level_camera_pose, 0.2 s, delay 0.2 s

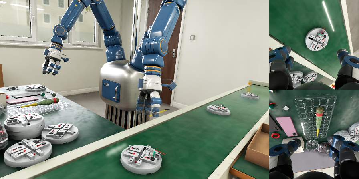R -446 169 983, -16 91 -37, 73 -14 -67, 60, tips 0 -42 116, 15 40 117, -15 40 118. L 65 211 591, -3 95 -32, 22 -31 -93, 105, tips 0 65 116, 15 -63 118, -16 -63 118. Camera 360, 2 24 97, 100 -8 0
R389542496484591463573486433060t500500500i500500500m500500500 L516553398497595468522469407105t500500500i500500500m500500500

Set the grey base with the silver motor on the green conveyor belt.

L518545403495592460523462410106
